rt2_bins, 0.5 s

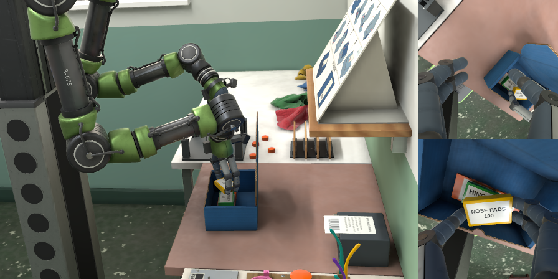R 395 -15 85, 7 0 -100, 52 -85 3, 61, tips 0 -38 145, 12 39 146, -12 39 146. L 383 182 172, 29 -12 -95, 64 -72 28, 59, tips 0 39 146, 12 -38 146, -12 -37 146. Base. Camera 599 -1331 776, -17 91 -39, 99 15 -7

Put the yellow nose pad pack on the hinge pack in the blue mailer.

0 127 133 109 127 133 129 162 128 128 128 128 128 128 128 128 128 128 128 128 128 128 128 134 128 128 128 128 128 128 128 128 128 128 128 128
